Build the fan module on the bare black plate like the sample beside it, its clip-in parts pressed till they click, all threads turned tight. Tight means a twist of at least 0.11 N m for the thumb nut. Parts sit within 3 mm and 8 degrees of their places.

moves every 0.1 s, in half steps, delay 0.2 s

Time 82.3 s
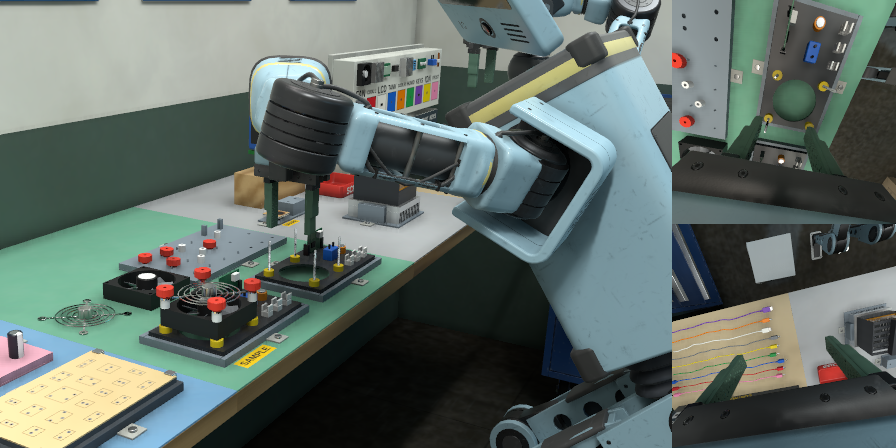C516 R582550720499600500455499411110e654508694 L478593561501600501589499455073e492540485

L375512458
L377518458
L382522460
L388528461
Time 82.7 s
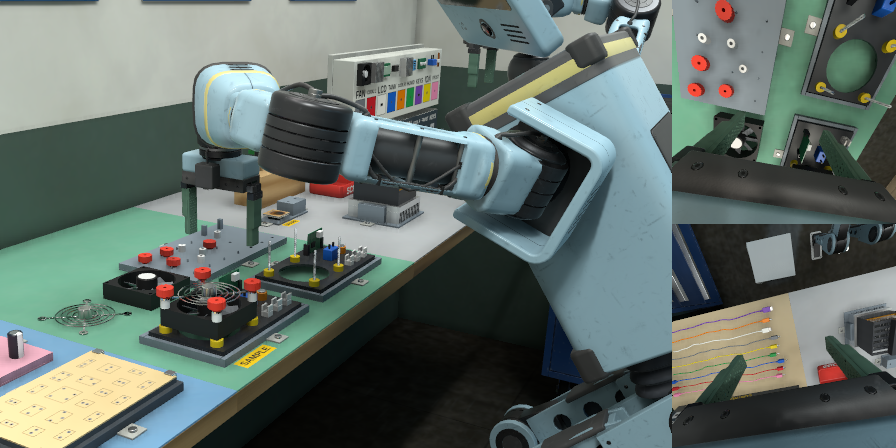C516 R582550720499600500455499411110e654508694 L452596551501600501589499455104e491542486

L411530469
L443530481
L469526492
L486520498
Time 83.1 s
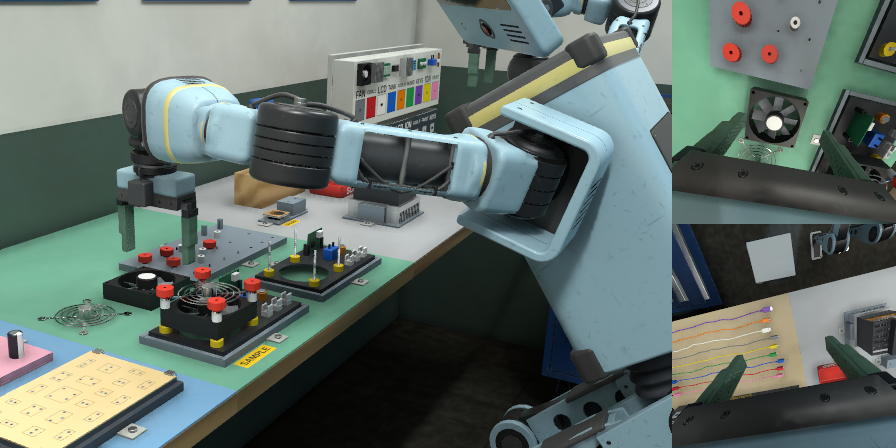C516 R582550720499600500455499411110e654508694 L433602545501600501589499455104e488545491

L496514501
hold
L500502500
hold
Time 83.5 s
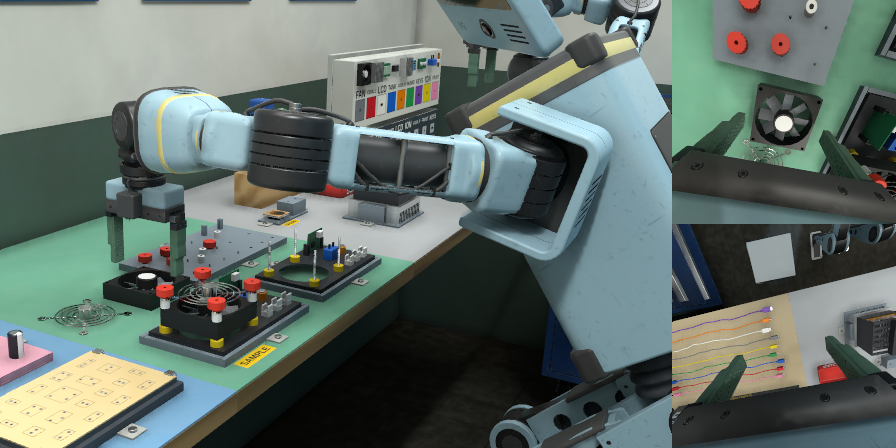C516 R582550720499600500455499411110e654508694 L431605544500600500589500455104e487547492

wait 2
L500508500
L499516498e500498502
L499532498
L500538500
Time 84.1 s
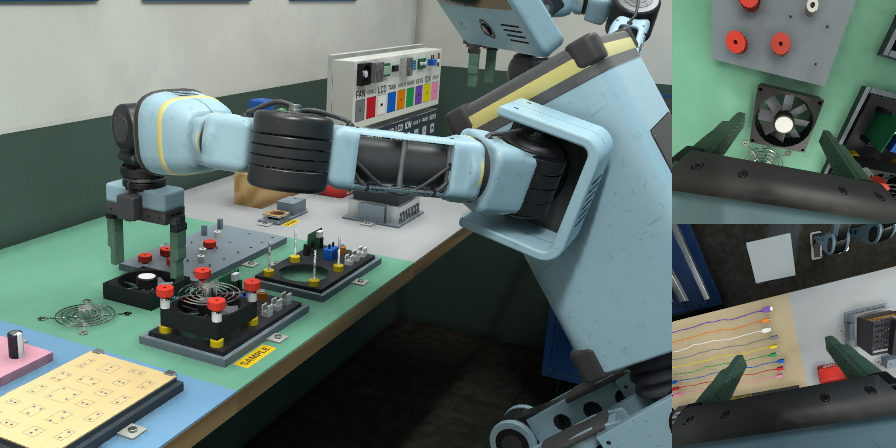C516 R582550720499600500455499411110e654509694 L431607544500600500589500455104e487547492

L500530500
L498512500500500500483
hold
hold
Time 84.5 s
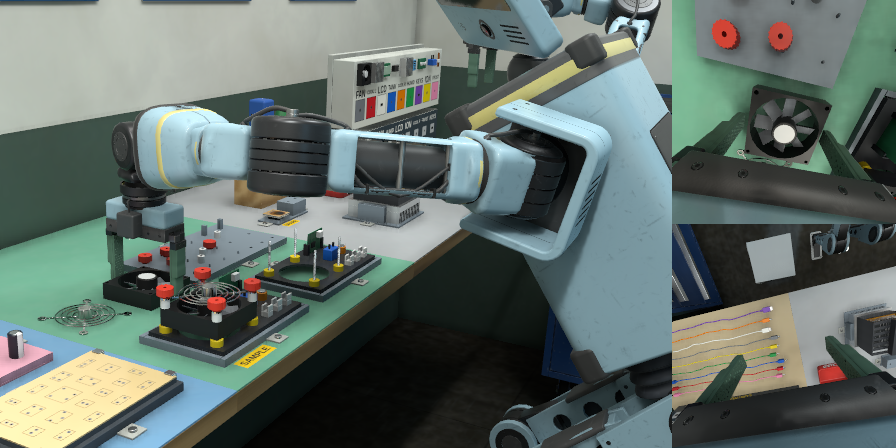C516 R582550720499600500455499411110e654509694 L431613544500600500589500455098e487549492

hold
L502496500
L504482501
L509462504
L534442513
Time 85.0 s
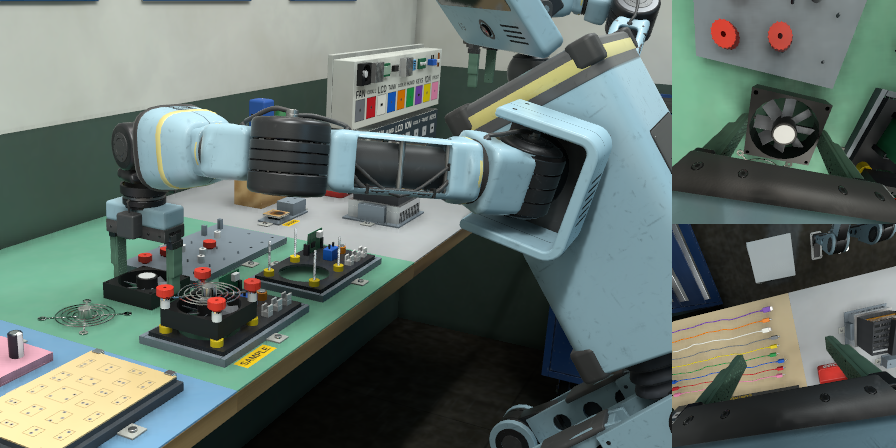C516 R582550720499600500455499411110e654509694 L432611544500600500589500455091e487548492

L561430522
L585432530
L602444536
L609454540e515472483
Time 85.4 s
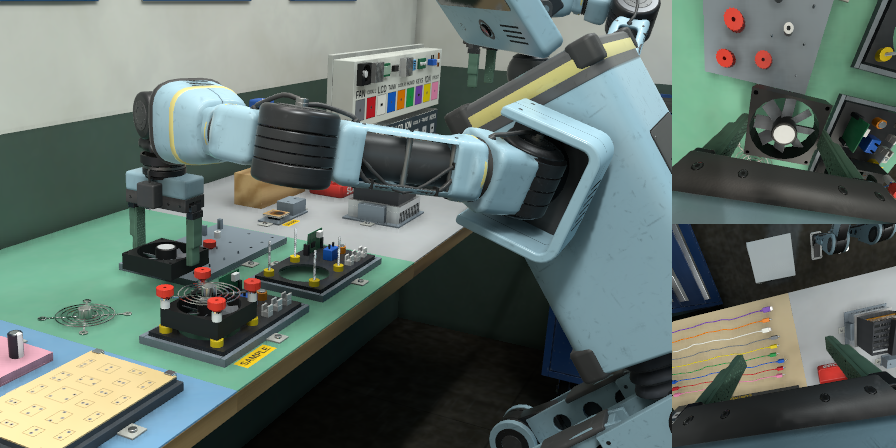C516 R582550720499600500455499411110e654509694 L443598548500600500589500455091e490543488

L613462541
L617472542
L617482542
L611490541
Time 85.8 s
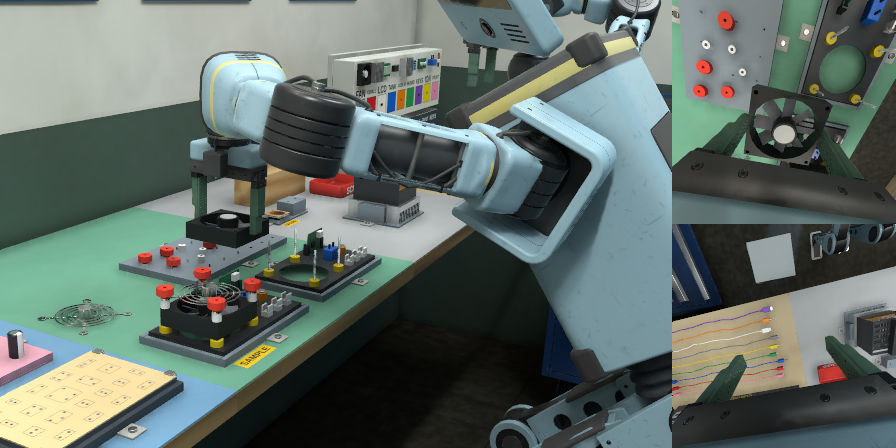C516 R582550720499600500455499411110e654508694 L467590557500600500589500454091e493539485

L602498538e496482517
L574510527e495486519
L543518517
L521520507
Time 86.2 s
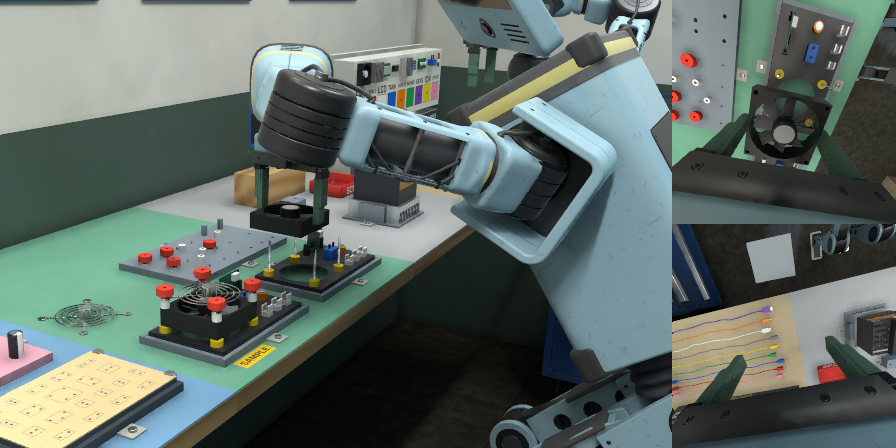C516 R582550720499600500455499411110e654508694 L488589564500600500589500454091e492535488

L507516504
L502510500
hold
hold
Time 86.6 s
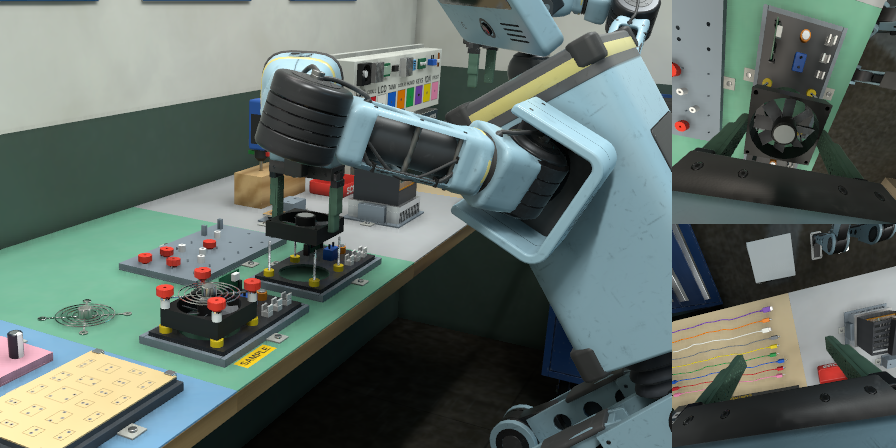C516 R582550720499600500455499411110e654508694 L490592565500600500589500455091e491536489

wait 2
L500504500
L500508498
L500514498
L500518500
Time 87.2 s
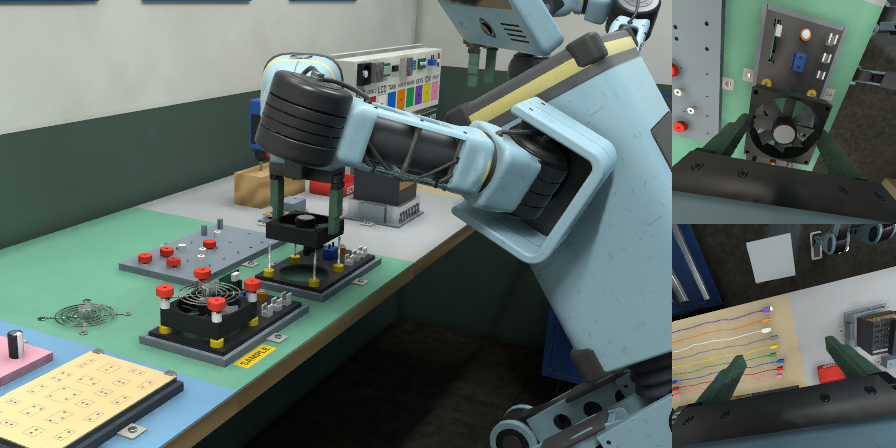C516 R582550720499600500455499411110e654508694 L491593565501600500589500454091e491537488

hold
L500504500
hold
hold
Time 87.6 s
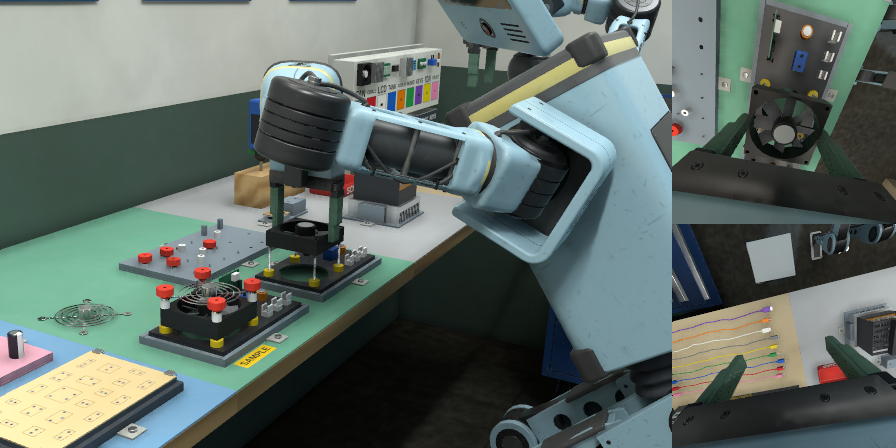C516 R582550720499600500455499411110e654508694 L491596565500600500589500454091e491538488

L500518500
L500538500
L500548500
L500544500
L500528500e498508501
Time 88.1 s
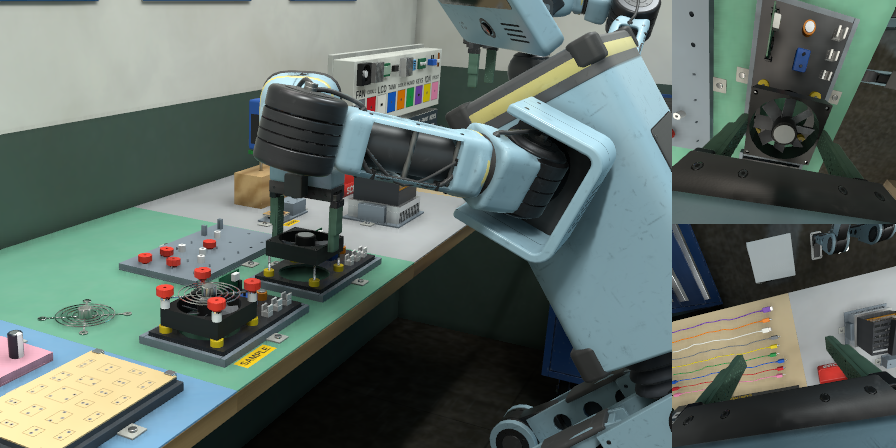C516 R582550720499600500455499411110e654508694 L491603565501600500589500455091e490541489

L500512500e500500502
Le500498500
hold
hold
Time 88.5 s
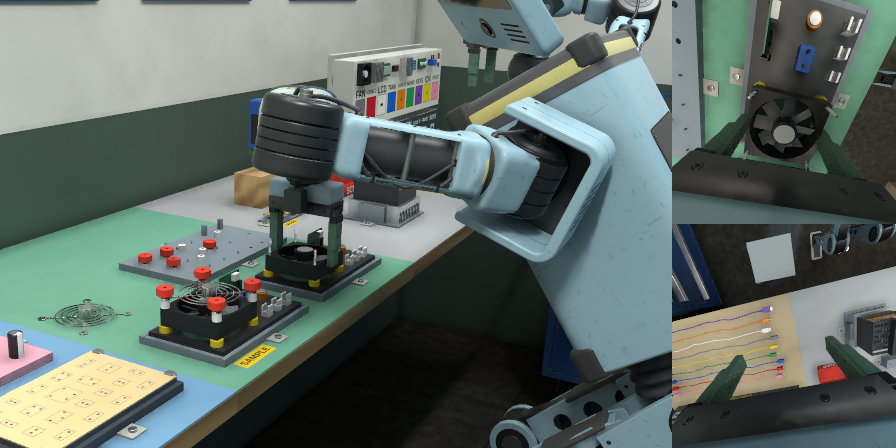C516 R582550720499600500455499411110e654508694 L491606565501600500589499455091e490542489

hold
L500502500500500500512
hold
hold
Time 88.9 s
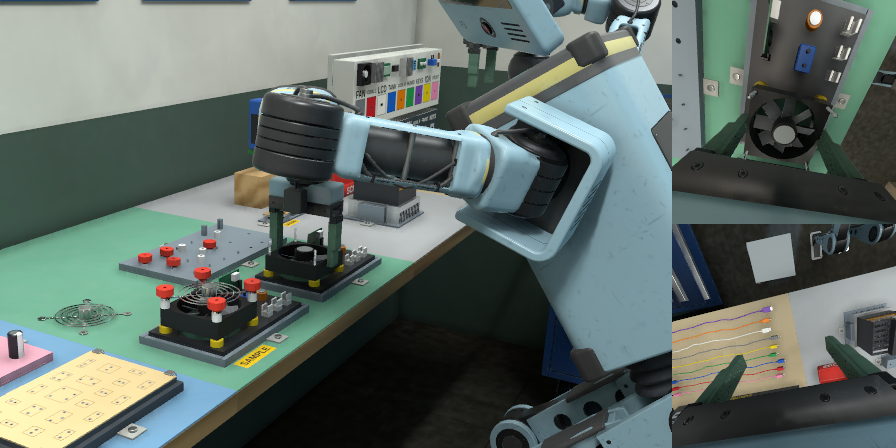C516 R582550720499600500455499411110e654508694 L491606565501600500589499455100e489542489

hold
L500496500
L500478500
L498458501
L489444503
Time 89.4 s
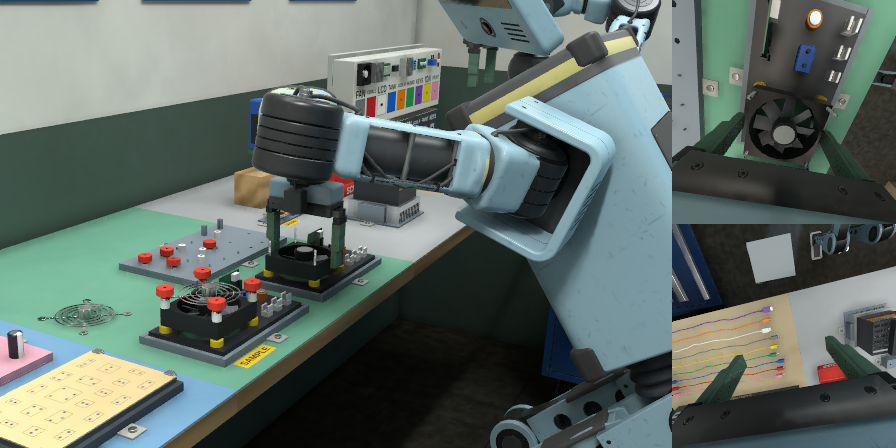C516 R582550720499600500455499411110e654508694 L491606565501600500589499454104e490541489

L471440507500502500460
L434456516500508500460e497480522
L397478525500514500460e486492538
L377500530500518500460e478504552
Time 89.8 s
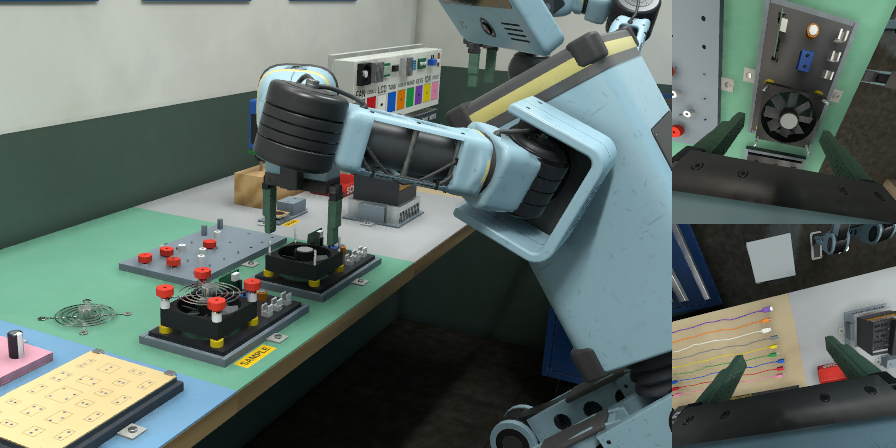C516 R582550720499600500455499411110e654508694 L486594566501600500588500453097e490537490

L372518531500520500460e476510560
L379536529500518500460e475520564
L392548526500516502500e478526561
L428550517500512502500
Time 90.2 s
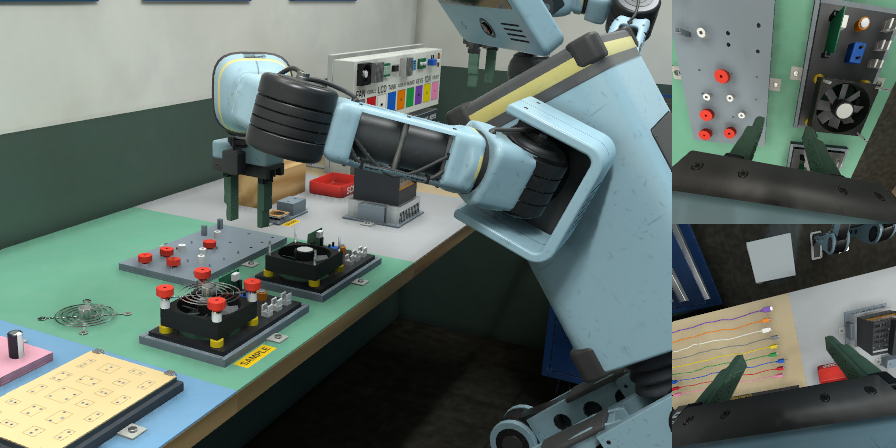C516 R582550720499600500455499411110e654508694 L460595572502600500582499442039e485539502

L465544508
L487532503501502502500
L496524501
hold
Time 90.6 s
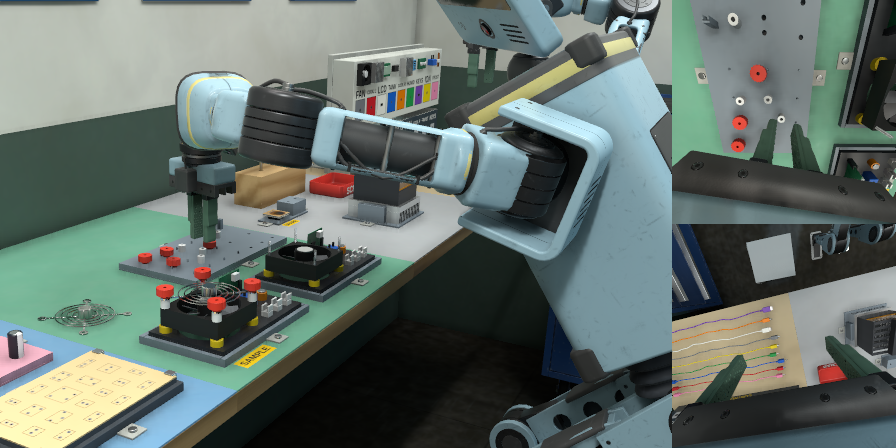C516 R582550720499600500455499411110e654508694 L447604575501600500577499437021e483544509

L500506500
hold
hold
hold
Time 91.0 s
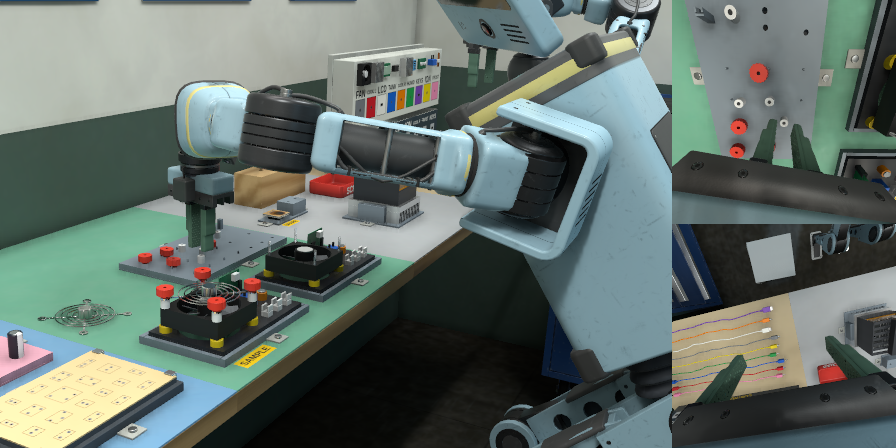C516 R582550720499600500455499411110e654508694 L447607576501600500577500437021e483545509

L500508500
L500516500
L500522500
L500522500
L500514500
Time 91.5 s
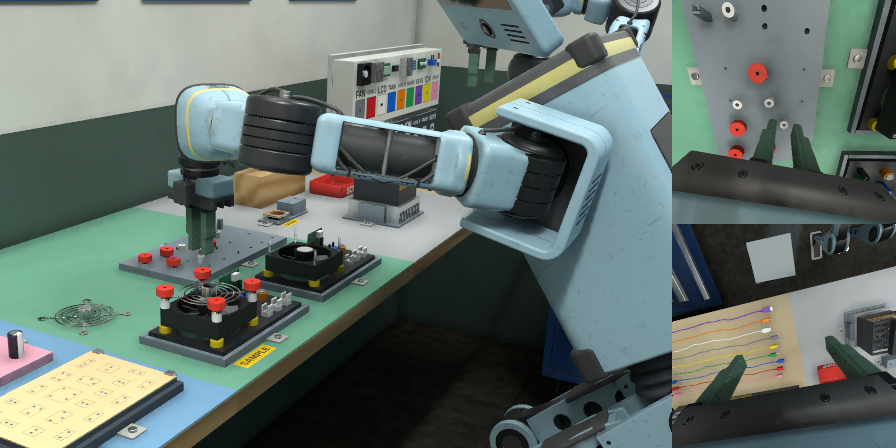C516 R582550720499600500455499411110e654508694 L447609576501600500577500437021e483546509

L500506500500502500479
hold
hold
hold
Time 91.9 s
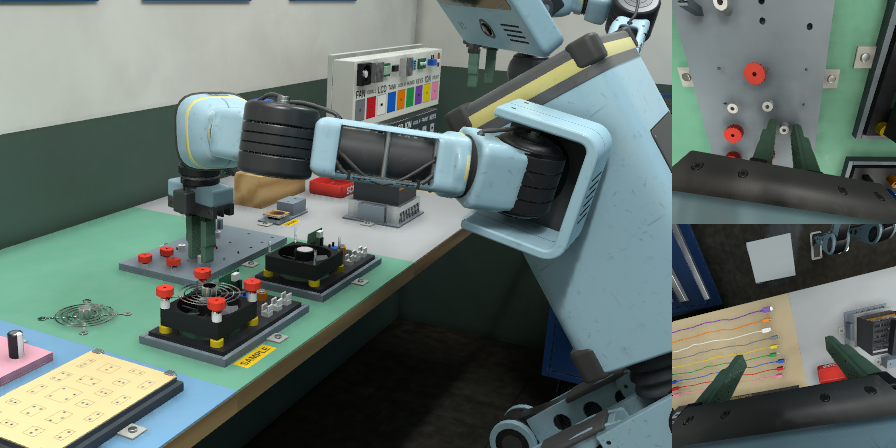C516 R582550720499600500455499411110e654508694 L447612576501600500577500436013e483547509

L500498500
L502486500
L507470498
L526454486
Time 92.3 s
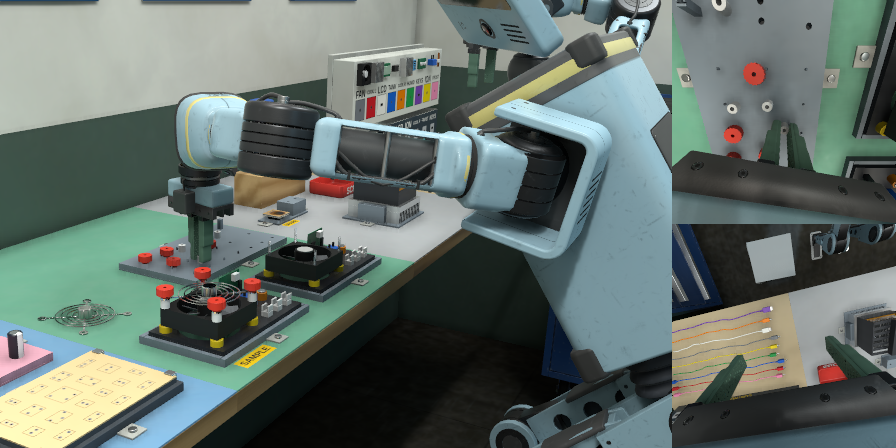C516 R582550720499600500455499411110e654508694 L447611576501600500577500436011e483547509

L550446474
L573442463498498500500e521470443
L588446456e527470435
L592456453e529478433
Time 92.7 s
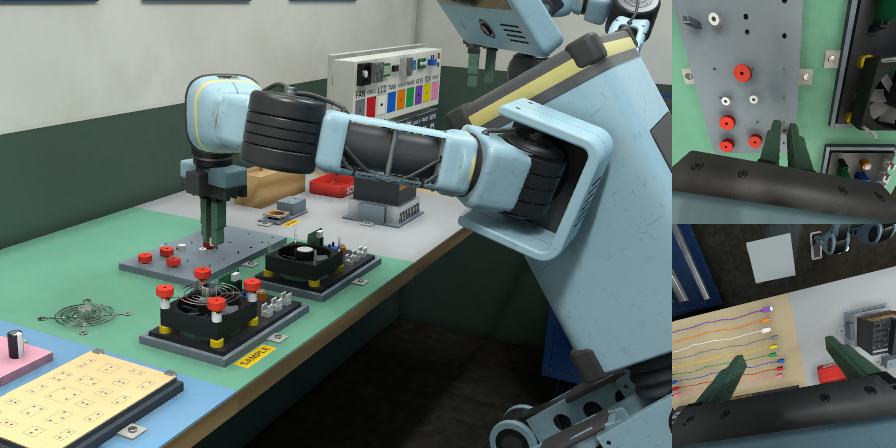C516 R582550720499600500455499411110e654508694 L457600571500600500577500436011e486541500

L588468456
L564484469
L538500481
L519510490
